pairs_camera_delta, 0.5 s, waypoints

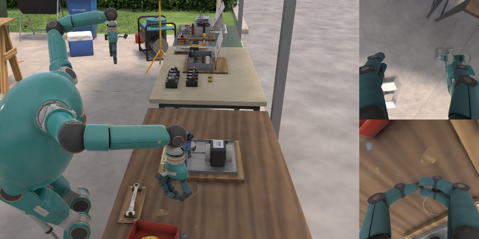R -13 262 1241, 0 90 43, -74 -29 61, 2, tips 0 -11 129, 12 8 131, -12 8 131. L -364 -345 2069, 0 90 44, 23 42 -88, 126, tips 0 75 145, 12 -74 147, -12 -74 147. Base. Camera 829, 0 -90 -44

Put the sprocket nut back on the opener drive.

R: position x=+5 y=-95 z=-11 rotation rx=+0.2 ry=-18.5 rz=-8.6 grip=-2 thumb thumb_x=+0 thumb_y=+4 thumb_z=-3 index index_x=+0 index_y=-5 index_z=-3 middle middle_x=+0 middle_y=-4 middle_z=-3 | L: position x=+0 y=+0 z=+0
